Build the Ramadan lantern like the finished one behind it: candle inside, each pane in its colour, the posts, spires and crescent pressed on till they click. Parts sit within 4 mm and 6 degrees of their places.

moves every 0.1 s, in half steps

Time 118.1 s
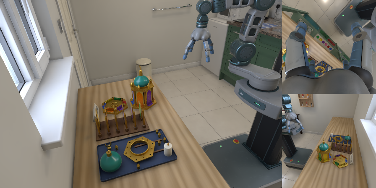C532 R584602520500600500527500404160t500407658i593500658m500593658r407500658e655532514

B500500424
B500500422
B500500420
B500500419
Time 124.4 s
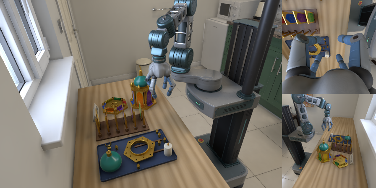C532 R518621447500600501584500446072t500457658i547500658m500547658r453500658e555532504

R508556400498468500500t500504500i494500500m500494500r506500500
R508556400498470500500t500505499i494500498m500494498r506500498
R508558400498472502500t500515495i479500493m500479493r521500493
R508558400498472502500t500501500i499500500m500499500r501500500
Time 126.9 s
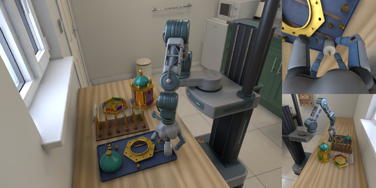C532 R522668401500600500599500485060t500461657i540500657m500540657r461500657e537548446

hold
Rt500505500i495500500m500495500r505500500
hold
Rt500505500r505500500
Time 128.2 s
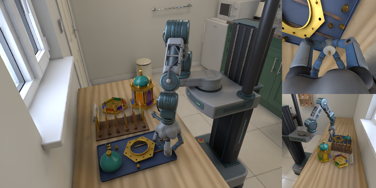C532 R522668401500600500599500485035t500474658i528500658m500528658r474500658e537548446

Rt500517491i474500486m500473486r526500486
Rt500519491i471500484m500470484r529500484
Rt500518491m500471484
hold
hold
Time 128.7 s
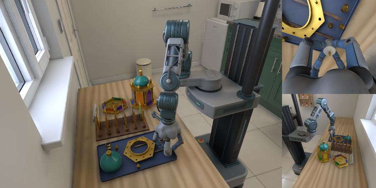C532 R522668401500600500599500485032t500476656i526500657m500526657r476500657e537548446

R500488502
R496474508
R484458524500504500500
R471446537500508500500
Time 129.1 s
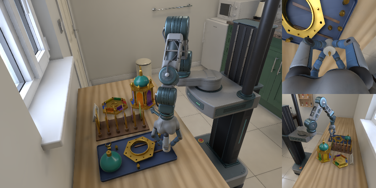C532 R520661404500600500599500483032t500476656i526500657m500526657r476500657e537545450

R461436553500512500500
R455430563500514500500
R451426569502518500500
R449426569502520500500
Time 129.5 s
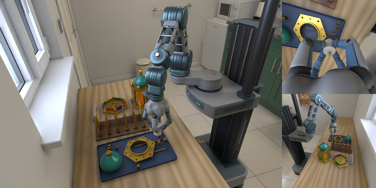C532 R510646417500600500596500472031t500476656i526500657m500526657r476500657e537538466

R451428567502522500500
R451430567500524500500
R447434569500524500500
R445442575502526498500
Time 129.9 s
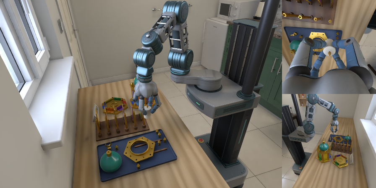C532 R499632432500600499590500456031t500476656i526500657m500526657r476500657e540534481

R440456581502526498500
R436470585500528500500
R436486587500528500500
R434498587502528500500
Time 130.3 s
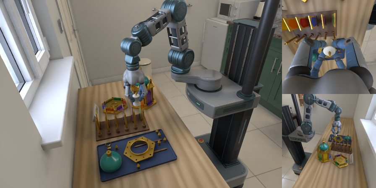C532 R485626450500600499579499438031t500476656i526500657m500526657r476500657e539534490

R434506589502526500500
R434508589500526502500
R436510591500526502500
R436510589502526500500e465516527
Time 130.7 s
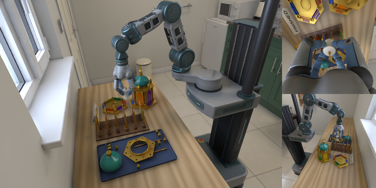C532 R471628469500600500565499424031t500476656i526500657m500526657r476500657e534536495

R434510587502526500500
R434510589500524502500
R434510589500522502500
R436512589500522502500
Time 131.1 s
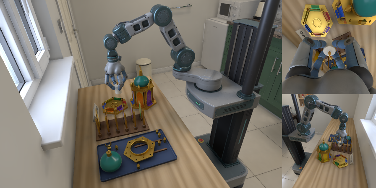C532 R457630488501600500551499414031t500476656i526500657m500526657r476500657e524540500

R438526585500520502500
R443542577502516502500t500517492i472501484r528501484
R455568559502512500500
R469588539500510500500
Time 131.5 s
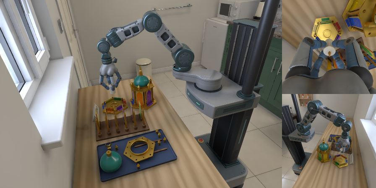C532 R446642503501600500541499409031t500476656i526500657m500526657r476500657e513547505

R484596520
R496588506
R502566498502500502500
R502544498
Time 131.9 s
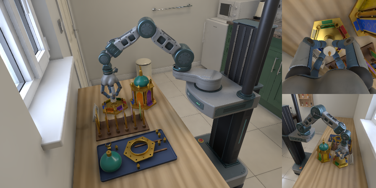C532 R444658504501600500539500408031t500476656i526500657m500526657r476500657e506555506

R500524498t500516492i472501485m501471483r528501484
R500514498
hold
hold
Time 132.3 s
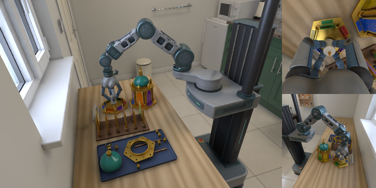C532 R445661504500600500539500408031t500476656i526500657m500526657r476500657e505556506

Ri472501485m501471484r528501484
Ri472501485m501471484r528501484
Ri472501485m501471484r528501484
Ri472501485m501471484r528501484
Ri472501485m501471484r528501484
Ri472501485m501471484r528501484
Rt500516493i472501485m501471484r528501484
R502502500i472501485m501471484r528501484
R504506500i472501485m501471484r528501484
R502508500i472501485m501471484r528501484
R500510500i472501485m501471484r528501484
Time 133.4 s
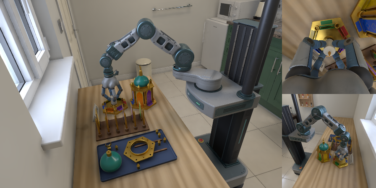C532 R445662504500600500539500408031t500476656i526500657m500526657r476500657e505556506

R500512500i472501485m501471484r528501484
R500512500i472501485m501471484r528501484
R500510500i472501485m501471484r528501484
R500510500i472501485m501471484r528501484
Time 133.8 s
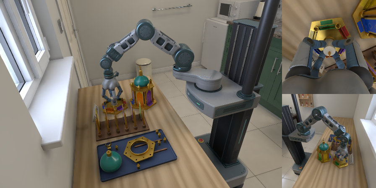C532 R445664504500600500539500408031t500476656i526500657m500526657r476500657e504557506

R500510500i472502485m501471484r528502484
R500510500i472502485m501471484r528502484
R500508500i472502485m501471484r528502484
R500500500i472502485m501471484r528502484
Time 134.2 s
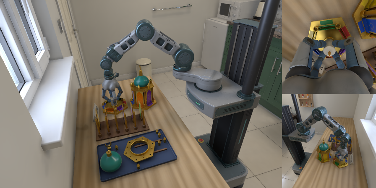C532 R445665504500600500539500408031t500476656i526500657m500526657r476500657e503558506

Ri472502485m501471484r528502484
Ri472502485m501471484r528502484
Ri472502485m501471484r528502484
Ri472502485m501471484r528502484
Ri472502485m501471484r528502484
Rt500515493i473502485m501472484r527502485
Rt500507497i486501494m501486494r513501494
Rt500499500i501500500m500501500r499500500
Rt500498500i502500500m500502500r498500500
Rt500496500i504500500m500504500r496500500
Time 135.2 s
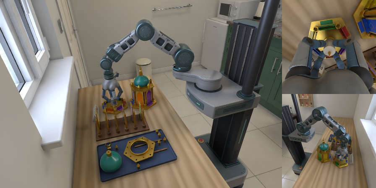C532 R445665504500600500539500408036t500474657i528500657m500529657r473500657e503558506

Rt500488500i512500500m500511500r488500500
Rt500486500i514500500m500513500r485500500
Rt500490500i509500500m500509500r489500500
Rr495500500
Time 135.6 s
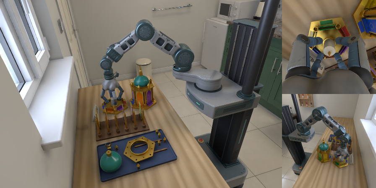C532 R445665504500600500539500408060t500461657i540500657m500540657r460500657e503558506

hold
hold
R500482502
R500456502t500499500
R502430500t500510500i489500500m500489500r511500500
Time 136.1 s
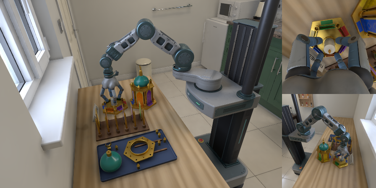C532 R445661504500600500539500408061t500460657i540500657m500540657r460500657e505556506

R502414498
R512420484500496500500t500511500i489500500m500489500r511500500
R529440465500492500500t500511500i489500500m500488500r512500500
R549460443500488498500t500501500i497500499m500497499r503500499
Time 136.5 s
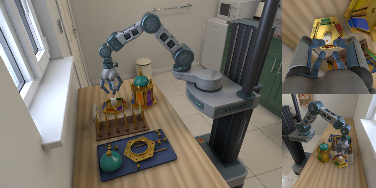C532 R448645501499600500542500409037t500472657i528500657m500528657r472500657e513548505

R561474427500484498500t500507497i487500495m500487495r513500495
R570482419500480500500t500504500i496500500m500496500r504500500
R572484417500476500500t500503501i498500501m500498501r502500501
R572484417500474498500i501500503m500501503r499500503
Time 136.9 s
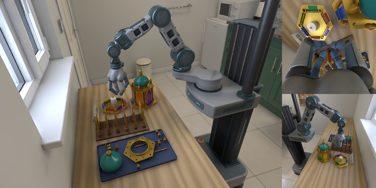C532 R462640485499600500554501416024t500478657i521500656m500521656r479500656e524540499

R570486417498474498500t500501499i497500499m500497499r503500499
R570486417498476498500t500510496i485500493m500484493r516500493
R570484419500476498500t500505498i493500497m500493497r507500497
R570486419500478498500t500509496i486500493m500486493r514500493
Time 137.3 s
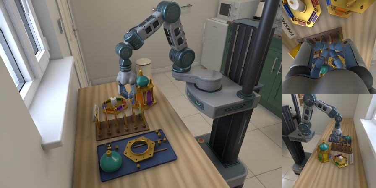C532 R477637467499600500569501427010t500484654i513500653m500512653r488500653e534536494

R570486417500478498500t500495502i507500503m500507503r493500503
R568494421500482498500t500495503i509500504m500509504r491500504
R559506431500488498500
R541518451498492498500i505500503
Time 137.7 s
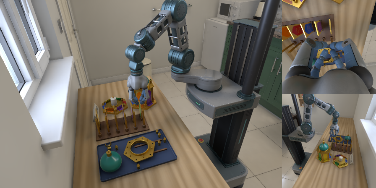C532 R492636451500600501577501437020t500480657i519500656m500519656r481500656e540534490

R522526474
R506524492500500500500
R502516500
R500508500
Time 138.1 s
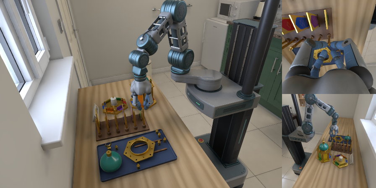C532 R495641448500600501578500438023t500479657i521500657m500521657r480500657e539534487

hold
hold
hold
hold
R500516500
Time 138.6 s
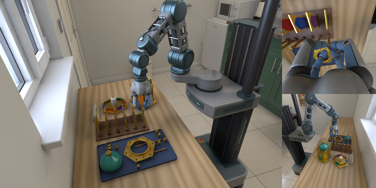C532 R495641448500600500578500438023t500479657i521500657m500521657r480500657e538534487

R498534500
R498540500
R500536500
R502522500
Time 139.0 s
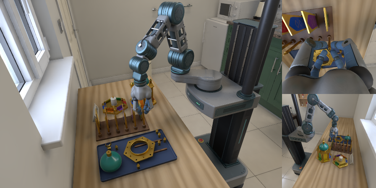C532 R495649448500600500578500438023t500479657i521500657m500521657r479500657e535536484

hold
hold
Rt500504500i495500500m500496500r504500500
hold
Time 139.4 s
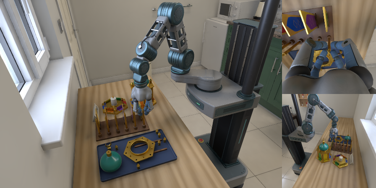C532 R495649448500600500578500438020t500481657i519500657m500519657r481500657e534536483

Rt500505500i495500500
Rt500505500i495500500m500496500r504500500
Rt500505500i495500500m500496500r504500500
Rt500505500i495500500m500496500r504500500
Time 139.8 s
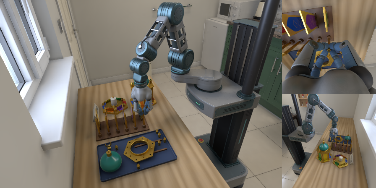C532 R495649448500600500578500438009t500487657i513500658m500515657r485500657e534536483

Rt500505500i495500500m500496500r504500500
Rt500501500i499500500m500499500r501500500
Rt500507496i488500493m500489494r511500494
Rt500514491i478500486m500479487r521500487
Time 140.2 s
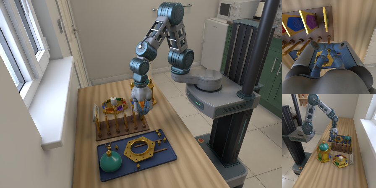C532 R495649448500600500578500438006t500489657i511500657m500513657r487500657e535536483

Rt500519487i471500479m500472480r528500480
Rm500473481r527500481
Rt500517489i473500481m500473482
Rt500516490r526500482
hold
R500498500
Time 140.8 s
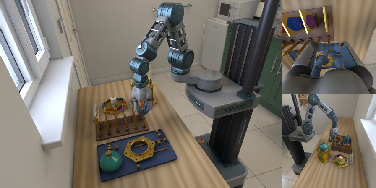C532 R495649448500600500578500438003t500490656i510500657m500512656r488500656e534536483

R500488500
R500474500
R500464500
R498454500
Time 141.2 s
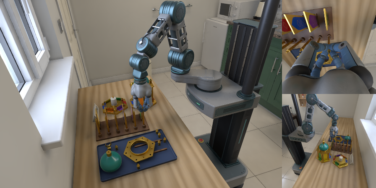C532 R495644448500600500578500438003t500490656i510500657m500512656r488500656e537535485

R498434500
R498414502
R488406512500502500500
R472410525500506500500
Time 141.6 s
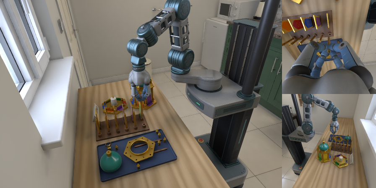C532 R493626449499600500578500437003t500490656i510500657m500512656r488500656e543533491

R451428545500510498500e500502526
R435448561500514498500e484504522
R425468573500516500500
R421482574500518500500
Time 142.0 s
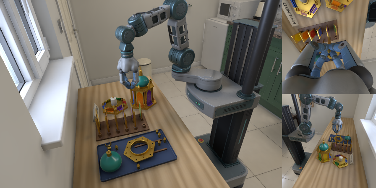C532 R479615462500600500571500429003t500490656i510500657m500512656r488500656e541533496

R421496574502518500500
R421508574502520500500
R423520573500520502500
R423528573500520502500
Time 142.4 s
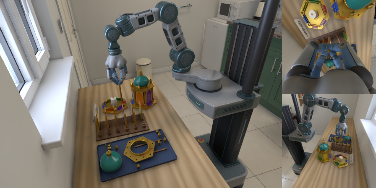C532 R462618478501600500560499420003t500490656i510500657m500512656r488500656e531536497

R425534571500520502500
R425538569500520502500
R425540569502518502500
R425540569502518502500
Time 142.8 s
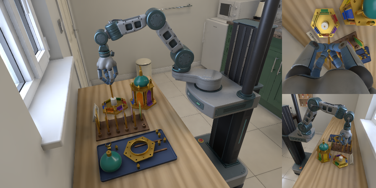C532 R445626493501600500548500412003t500490656i510500657m500512656r488500656e517543500

R425540569500516502500
R427542567500514502500
R437548559500512502500
R449550545502508502500
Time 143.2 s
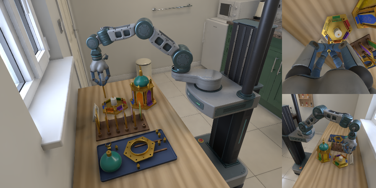C532 R431635506501600499539499408003t500490656i510500657m500512656r488500656e503555504

R468544525
R484534510
R496522500
R500512500
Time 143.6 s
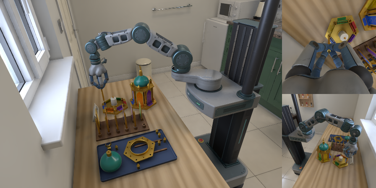C532 R428642509500600500538500408003t500490656i510500657m500512656r488500656e498561505

R500506498
hold
hold
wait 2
R502500500t500525482i461501466m499461467r539501467
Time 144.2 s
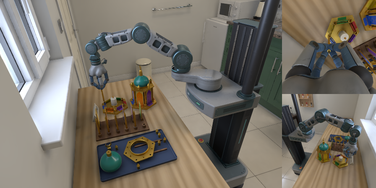C532 R428642508500600500538500408003t500490656i510500657m500512656r488500656e498561505

R504504498t500533472i452500448m500452449r548500449
R504506496t500534472i451500447m500451448r549500448
R502510496m500451447
R500510498
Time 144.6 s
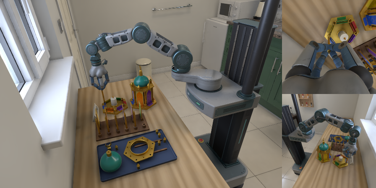C532 R428644508500600500538500408002t500491655i510500656m500512656r488500656e499561505

R500512500
R500512502
R500512502
R500510502
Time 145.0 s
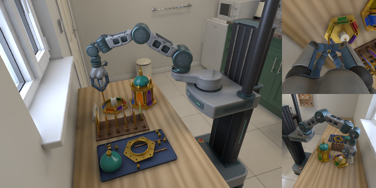C532 R428646508500600500538500408002t500491655i510500656m500512656r488500656e498562505

R500510502
R498510502
R498510500
R500508500
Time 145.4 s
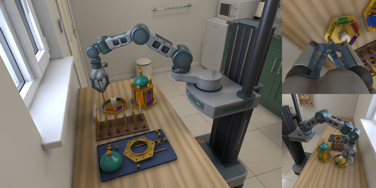C532 R428648508500600500538500408002t500491655i510500656m500512656r488500656e497563505

R502508500
R500510500
R500512498
R500516498
